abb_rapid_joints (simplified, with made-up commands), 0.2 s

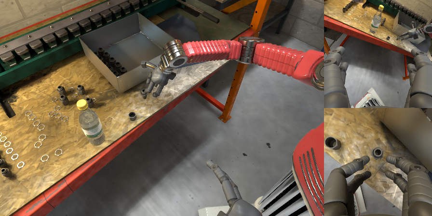R joints 31 62 -22 101 -131 87 -61, 537 -510 79, 38 -20 -90, -20 -97 13, 31, tips 18 -24 147, 18 24 146, -18 24 146, -18 -24 146. L joints 51 33 -33 136 -121 80 -45, 451 25 295, 52 -70 -49, -63 -70 33, 126, tips 18 74 147, 18 -74 147, -18 -74 147, -18 74 147. Torso joints 548. Camera 532 183 816, -3 -62 -79, -100 7 -1
T_ROB_R: MoveAbsJ [31.1,61.9,-22.0,101.0,-130.9,87.1,-61.2], v10, fine, tool0;
T_ROB_R: g_MoveTo 31.2;
T_ROB_R: Set_thumb [18.4,-23.7,146.7];
T_ROB_R: Set_index [18.4,23.5,146.3];
T_ROB_R: Set_middle [-18.4,23.5,146.3];
T_ROB_R: Set_ring [-18.4,-23.5,146.3];
T_ROB_L: MoveAbsJ [51.4,32.8,-33.2,136.2,-121.3,79.6,-45.0], v10, fine, tool0;
T_ROB_L: g_MoveTo 126.1;
T_ROB_L: Set_thumb [18.4,74.0,146.6];
T_ROB_L: Set_index [18.4,-74.1,146.5];
T_ROB_L: Set_middle [-18.4,-74.1,146.5];
T_ROB_L: Set_ring [-18.4,74.1,146.5];
Set_torso [547.8];

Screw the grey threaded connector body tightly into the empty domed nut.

T_ROB_R: MoveAbsJ [40.4,56.7,-25.6,88.4,-125.9,94.9,-68.7], v300, fine, tool0;
T_ROB_R: Set_thumb [18.4,-23.6,146.2];
T_ROB_R: Set_index [18.4,23.8,146.1];
T_ROB_R: Set_middle [-18.4,23.8,146.1];
T_ROB_R: Set_ring [-18.4,-23.8,146.1];
